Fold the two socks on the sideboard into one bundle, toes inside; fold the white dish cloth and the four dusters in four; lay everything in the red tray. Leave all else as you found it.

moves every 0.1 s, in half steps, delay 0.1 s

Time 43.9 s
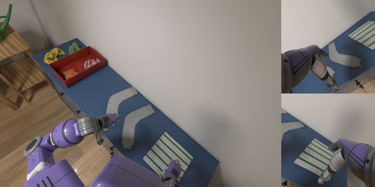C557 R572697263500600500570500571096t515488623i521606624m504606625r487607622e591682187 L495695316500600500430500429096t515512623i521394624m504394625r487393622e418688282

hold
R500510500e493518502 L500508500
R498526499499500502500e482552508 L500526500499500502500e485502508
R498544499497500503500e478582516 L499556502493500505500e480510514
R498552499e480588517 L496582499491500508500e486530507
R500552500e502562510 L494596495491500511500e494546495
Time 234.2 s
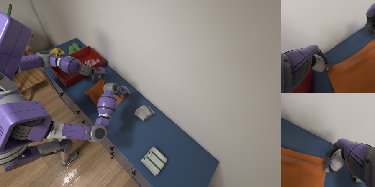C557 R509738396501600501583498556035t515522624i521572626m504572625r487573622e477699308 L465732429507599507433510426000t513454623i522454624m503449625r488453622e372693428

R503510505497508503500
R502514501
R500516500
R500516500
R500518500
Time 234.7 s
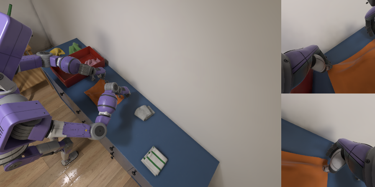C557 R509740397500600500586500552035t515522624i521572626m504572625r487573622e476699310 L465732429507599507433510426000t513454623i522454624m503449625r488453622e372693428

R500518500
R500514500
R500508500
R500508500
R500508500
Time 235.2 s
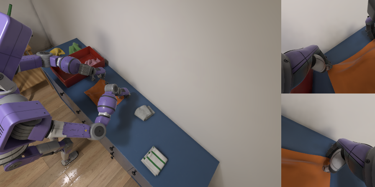C557 R509744397500600500585500552035t515522624i521572626m504572625r487573622e475701310 L465732429507599507433510426000t513454623i522454624m503449625r488453622e372693428

R500506500
hold
hold
Rt500504500i500494500m500496500r500495500
R498502499t500505500i500493500m500495500r500494500
R497504497t500505500m500495500r500494500
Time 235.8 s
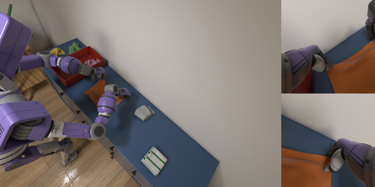C557 R509745397500600500585500552031t515523624i521570626m504570625r487570622e475701310 L465732429507599507433510426000t513454623i522454624m503449625r488453622e372693428

R497504497t500505500i500492499m500495500r500494500
R497504497t500505500i500493500m500495500r500494500
R497504497t500505500i500494500m500494500r500494500
Rt500505500i500494500m500494500r500494500
R497504497t500505500i500493500m500494500r500494500
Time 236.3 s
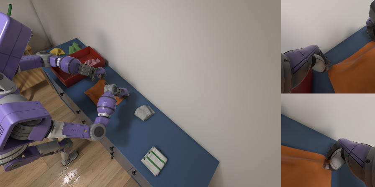C557 R508745397500600500585500552014t515530625i521559626m504561626r487560622e475701309 L465732429507599507433510426000t513454623i522454624m503449625r488453622e372693428

Rt500506500i500493500m500494500r500494500
R497504497t500506500i500493499m500494500r500494499
Rt500506500i500492498m500494500r500494499
R498504499t500507499i500493498m500494499r500494500
Rt500507499m500494499r500495500
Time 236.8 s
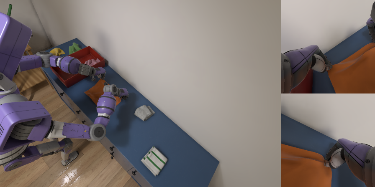C557 R508745396500600500585500552001t515536625i522551626m504553626r487551621e475702309 L465732429507599507433510426000t513454623i522454624m503449625r488453622e372693428

R500502497t501505498i499498499m500498499
Rt502518494i498491496m501496498
R500502500t504530487i497483493m501492496
Rt505538481i497478489m501489494
R500498500
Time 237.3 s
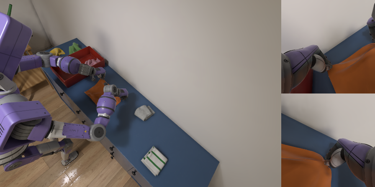C557 R508745396500600500585500552000t514543623i523550626m503549625r487547621e475702308 L465732429507599507433510426000t513454623i522454624m503449625r488453622e372693428

R500498500
Rt506529484i496480490
Rm503490495
Ri496479489
Ri496478489
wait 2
Rt506529484m503489494
hold
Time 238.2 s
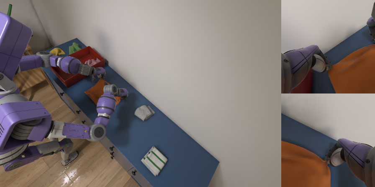C557 R508745396500600500585500552000t513547622i523550626m502548625r487547621e475702308 L465732429507599507433510426000t513454623i521454624m503449625r488453622e372693428

R498496499500498500500
R497490497500496500500
R498488496500496500500
R497488497500496500500
R497488497500494500500
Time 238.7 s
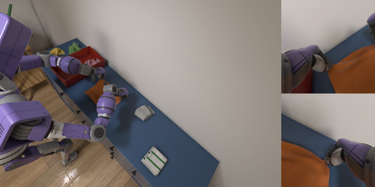C557 R507743396500600500584500554000t516548622i524551626m506550626r487547621e475701308 L465732429507599507433510426000t513454623i521454624m503449625r488453622e372693428

R497490497
R498494499500498500500
hold
hold
R497486495503496497500 L498494499
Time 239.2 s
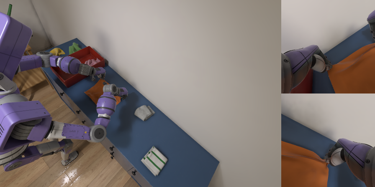C557 R507741395500600500583500556000t516548622i524551626m506550626r487547621e476700307 L465732429507599507433510426000t513454623i521454624m503449625r488453622e372693428

R495472490504492495500 L495486496503502500500
R494468489505492494500 L495482496
R492468491505492494500 L495484496501502498500
R492468491504492495500e510484477 L495486496501502498500
R492468491504490495500 L495484496501502498500e495490509
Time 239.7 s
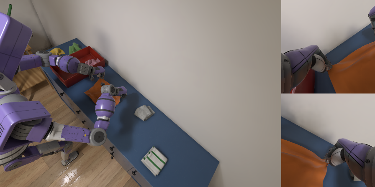C557 R505734393505600504579494561000t516548622i524551626m506550626r487547621e477699302 L464729428508599508432512428000t513454623i521454624m503449625r488453622e371693429

R494468489505490494500 L495484496501502498500
R494468489505492494500 L495484496501504498500
R494468489504492495500 L494484498
R492468491504492495500 L493482496501502498500
R491464489507492492500 L489472491504504495500
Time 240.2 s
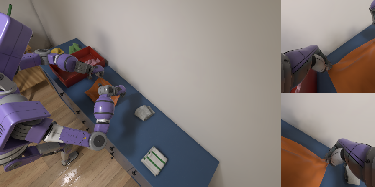C557 R504725390509599509573487567000t516548622i524551626m506550626r487547621e479695296 L463724427510599509431514429000t513454623i521454624m503449625r488453622e370691431

R489458485508490491500 L486460488508506491500
R486454483511490491500 L483454486511506491500
R485454484511490491500 L483456486511506491500
R486456483511490491500 L483454486509508489500e483484514
R488456484509492492500 L483456486508508491500e484482512
